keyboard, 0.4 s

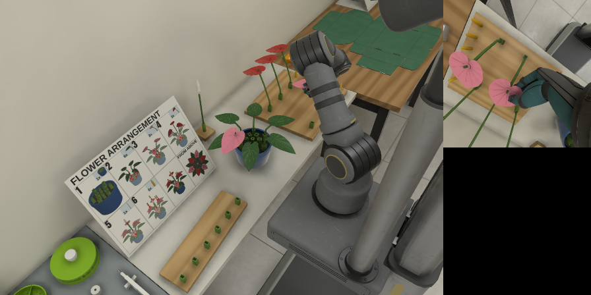R 257 839 1055, -56 42 71, 30 91 -30, 0, tips 13 34 104, 18 44 104, 4 44 104. Base. Camera 980, -5 74 67, 100 7 0

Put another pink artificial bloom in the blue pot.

> r31
